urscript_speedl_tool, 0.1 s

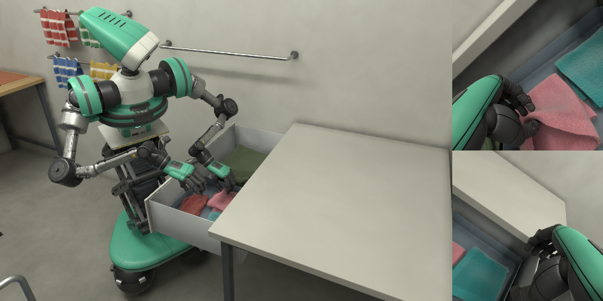R -143 738 1017, 30 95 3, 90 -27 -35, 60, tips 15 10 125, 21 84 126, 4 84 125, -12 85 121, -28 86 109. L -38 902 1213, 18 98 -10, -86 21 47, 14, tips 15 -32 124, 21 -61 125, 4 -62 125, -12 -62 122, -28 -64 109. Base. Camera 976, -2 50 87, 100 4 0

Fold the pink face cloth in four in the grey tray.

speedl(in_tool([0.000, 0.000, 0.000, 0.00, 0.00, 0.00]), a=5) # right
rq_move(96) # right
set_thumb([0.000, 0.000, 0.000]) # right
set_index([0.000, 0.000, 0.000]) # right
set_middle([0.000, 0.000, 0.000]) # right
set_ring([0.000, 0.000, 0.000]) # right
set_little([0.000, 0.000, 0.000]) # right
speedl(in_tool([-0.007, 0.016, 0.011, -0.11, -0.06, 0.01]), a=5) # left
rq_move(217) # left
set_thumb([0.000, 0.000, 0.000]) # left
set_index([0.000, 0.000, 0.000]) # left
set_middle([0.000, 0.000, 0.000]) # left
set_ring([0.000, 0.000, 0.000]) # left
set_little([0.000, 0.000, 0.000]) # left
set_base([0.000, 0.000, 0.00])
